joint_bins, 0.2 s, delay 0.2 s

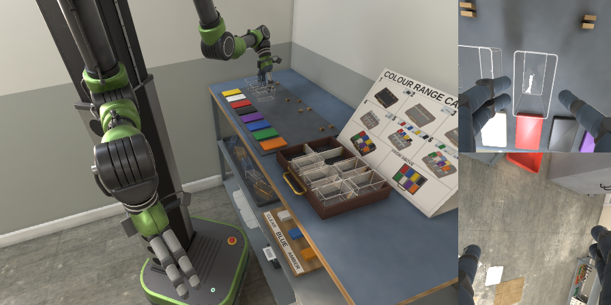R joints 47 -23 126 -2 -109 -13, 294 -426 174, 46 -31 -83, 69 -46 56, 126, tips 0 -75 146, 12 74 147, -12 74 147. L joints 77 12 76 31 -112 56, 222 611 83, -1 2 -100, 60 -80 -2, 56, tips 0 37 145, 12 -36 147, -12 -35 146. Torso joints 816. Base. Camera 513 -628 643, -31 73 -60, 94 33 -9

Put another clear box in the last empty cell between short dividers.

128 128 128 128 128 128 255 128 128 128 128 128 128 128 128 128 128 128 128 128 128 128 115 128 128 128 128 128 128 128 128 128 128 128 128 128
